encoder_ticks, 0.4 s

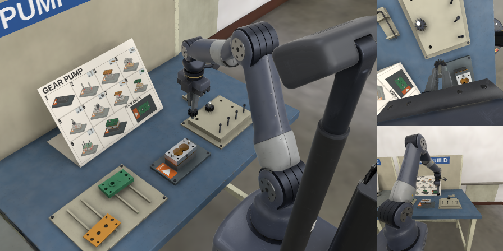R joints 19 38 78 0 64 -107, 526 -156 147, 0 0 -100, -100 2 0, 11. Torso joints 535. Base. Camera -222 700 1081, 49 -55 -67, -74 -68 2
2259,2483,2931,2049,2778,826,11,535,0,0,2048

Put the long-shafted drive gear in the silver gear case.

2149,2392,3079,2051,2723,935,0,535,0,0,2048
